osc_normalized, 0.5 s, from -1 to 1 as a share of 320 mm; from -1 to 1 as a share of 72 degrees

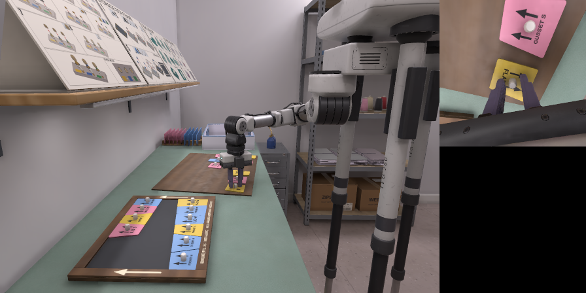R 524 -122 25, 0 0 -100, -94 -35 0, 26. Base. Camera 554 872 410, 3 -97 -23, -100 -3 -1

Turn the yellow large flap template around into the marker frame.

[0.001, 0.000, -0.004, 0.000, 0.000, 0.000, 1.00, 0.000, 0.000, 0.000]
